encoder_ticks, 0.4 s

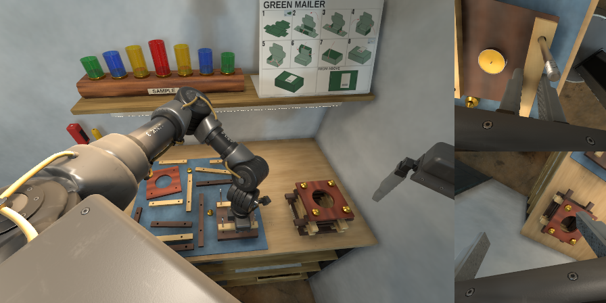R joints 147 19 -126 126 -48 36 -156, 404 -157 468, 0 0 -100, 19 98 0, 110. L joints 81 19 -119 115 -64 -21 -50, 380 151 89, 0 0 -100, -81 -59 0, 19. Torso joints 925. Base. Head 32 46. Camera 119 43 762, 59 37 -72, 53 -85 0
3718,2269,618,3480,1498,2455,274,110,2966,2263,695,3358,1319,1809,1479,19,925,0,0,2048,2410,2570

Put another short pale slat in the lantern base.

3718,2269,618,3480,1498,2454,274,110,2912,2258,681,3295,1354,1779,1421,34,925,0,0,2048,2409,2569
